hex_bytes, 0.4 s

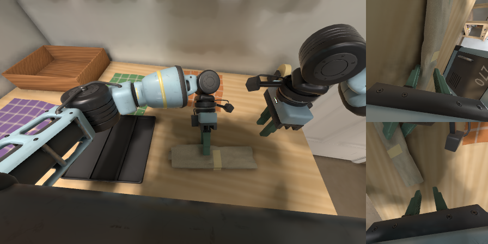R 234 318 205, 0 100 -1, 11 1 99, 30. L 73 400 171, 2 67 -75, 1 -75 -67, 34. Base. Head 5 55. Camera 430, 0 82 57, 100 0 0

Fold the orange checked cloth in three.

842897802805801842B3B7FD77575688F805803B15800800800800800
